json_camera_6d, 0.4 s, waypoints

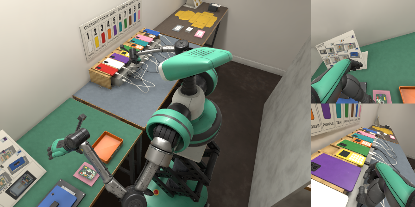R -197 -315 1555, -41 49 77, 45 -62 64, 12, tips 17 28 106, 17 66 108, 7 44 75, -10 40 66, -21 39 60. L -397 216 889, -5 56 83, 100 7 2, 96, tips 15 12 123, 21 -106 124, 4 -106 125, -13 -107 122, -28 -104 102. Base. Camera 1014, 6 -70 -72
{"right": {"position": [-0.197, -0.315, 1.555], "rotation": [-0.794, -0.607, -0.034, 0.449, -0.622, 0.642], "gripper": 0.012, "thumb": [0.017, 0.028, 0.106], "index": [0.017, 0.066, 0.108], "middle": [0.007, 0.044, 0.075], "ring": [-0.010, 0.040, 0.066], "little": [-0.021, 0.039, 0.060]}, "left": {"position": [-0.397, 0.216, 0.889], "rotation": [0.044, -0.827, 0.561, 0.998, 0.067, 0.021], "gripper": 0.096, "thumb": [0.015, 0.012, 0.123], "index": [0.021, -0.106, 0.124], "middle": [0.004, -0.106, 0.125], "ring": [-0.013, -0.107, 0.122], "little": [-0.028, -0.104, 0.102]}, "base": [0.000, 0.000, 0.000]}

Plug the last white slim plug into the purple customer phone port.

{"right": {"position": [-0.134, -0.320, 1.503], "rotation": [-0.870, -0.454, -0.194, 0.206, -0.691, 0.693], "gripper": 0.012, "thumb": [0.017, 0.028, 0.106], "index": [0.017, 0.066, 0.108], "middle": [0.007, 0.044, 0.075], "ring": [-0.010, 0.040, 0.066], "little": [-0.021, 0.039, 0.059]}, "left": {"position": [-0.397, 0.216, 0.889], "rotation": [0.044, -0.827, 0.561, 0.998, 0.067, 0.021], "gripper": 0.096, "thumb": [0.015, 0.012, 0.123], "index": [0.021, -0.106, 0.124], "middle": [0.004, -0.106, 0.125], "ring": [-0.013, -0.107, 0.122], "little": [-0.028, -0.104, 0.102]}, "base": [0.000, 0.000, 0.000]}
